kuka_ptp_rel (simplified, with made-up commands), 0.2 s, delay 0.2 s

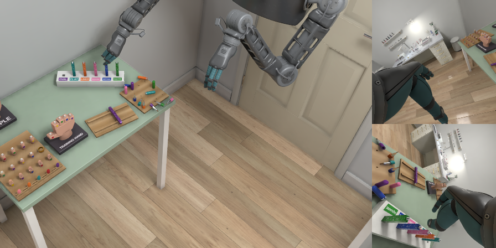R joints -35 46 20 109 32 -30 -26, 430 -546 913, 30 -49 -82, 90 43 8, 11, tips 15 28 124, 15 65 125, 7 44 69, -10 40 65. L joints 25 -9 -37 120 -16 -115 29, 459 -3 1138, 0 0 -100, -100 0 0, 96, tips 15 12 123, 21 -106 124, 4 -106 125, -13 -107 122. Torso joints 467. Base. Camera 1614 468 2301, -58 -29 -76, -51 85 7

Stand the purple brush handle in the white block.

R: PTP_REL {A1 6.22, A2 -1.10, A3 -2.19, A4 -1.77, A5 0.54, A6 -6.24, A7 5.18}
R: GRIP(10.9)
R: SET_middle({middle_x 0.4, middle_y -0.2, middle_z 1.3})
